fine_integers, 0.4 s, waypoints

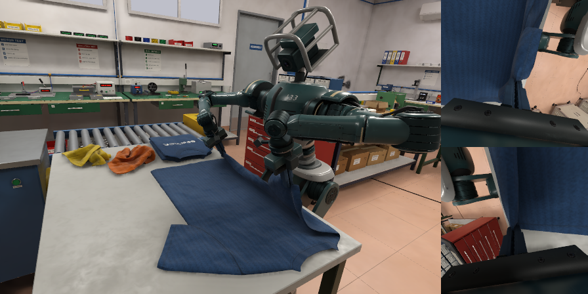R 221 -247 852, -52 -1 -85, 85 0 -52, 3. L 285 254 935, -38 0 -93, -93 0 38, 3. Base. Camera 827 724 1274, -49 -81 -33, -86 50 6
22066,-24661,85221,-19081,-19204,5445,326,28548,25402,93537,20081,-20091,-3917,327,0,0,0

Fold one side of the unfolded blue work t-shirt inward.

22834,-24636,84433,-18886,-19019,5686,0,31907,25439,90269,19622,-19617,-4721,41,-47,-5,0
